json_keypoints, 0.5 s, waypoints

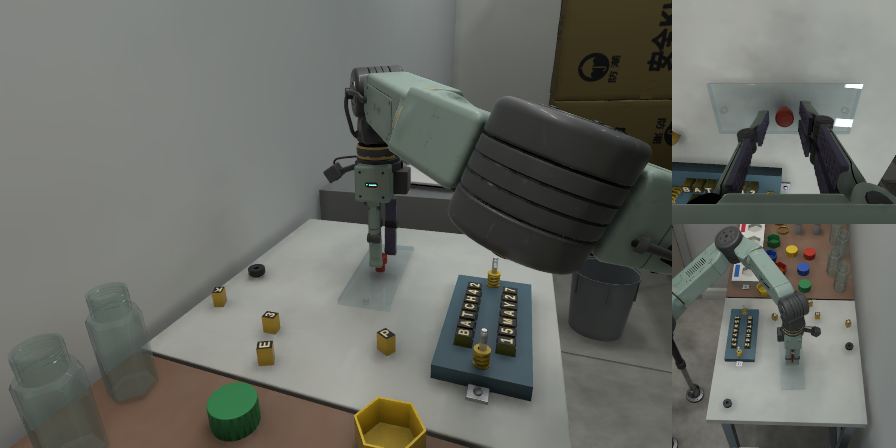R 676 79 47, 0 0 -100, 36 -93 0, 38. Base. Camera 319 585 332, 62 -70 -36, -76 -65 -5
{"arm": {"points": [676.3, 78.4, 166.8, 665.6, 105.8, 46.9, 686.8, 51.4, 46.8]}, "base": [0.0, 0.0, 0.000]}

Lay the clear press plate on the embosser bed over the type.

{"arm": {"points": [675.7, 77.8, 161.4, 668.7, 95.7, 41.4, 682.6, 60.0, 41.4]}, "base": [0.0, -0.1, 0.000]}
